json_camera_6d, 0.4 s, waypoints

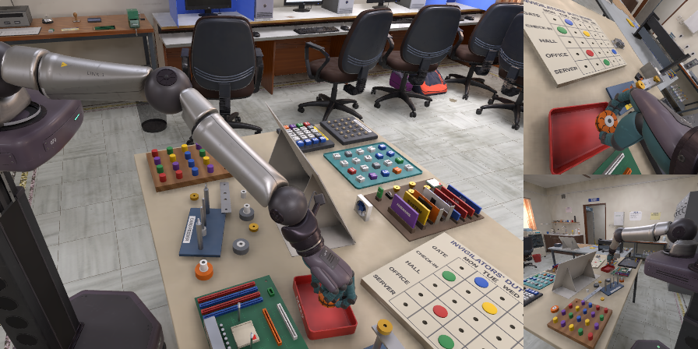R 148 260 800, -4 82 57, 85 32 -41, 37, tips 15 19 124, 23 71 125, 6 70 125, -10 43 56, -22 42 51. Camera 749, 4 -82 -57
{"arm": {"position": [0.148, 0.260, 0.800], "rotation": [0.521, -0.471, 0.712, 0.853, 0.324, -0.410], "gripper": 0.037, "thumb": [0.015, 0.019, 0.124], "index": [0.023, 0.071, 0.125], "middle": [0.006, 0.070, 0.125], "ring": [-0.010, 0.043, 0.056], "little": [-0.022, 0.042, 0.051]}}

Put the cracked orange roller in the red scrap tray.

{"arm": {"position": [0.146, 0.266, 0.806], "rotation": [0.462, -0.491, 0.739, 0.886, 0.292, -0.360], "gripper": 0.022, "thumb": [0.016, 0.033, 0.122], "index": [0.023, 0.065, 0.124], "middle": [0.006, 0.064, 0.123], "ring": [-0.010, 0.043, 0.056], "little": [-0.021, 0.041, 0.051]}}
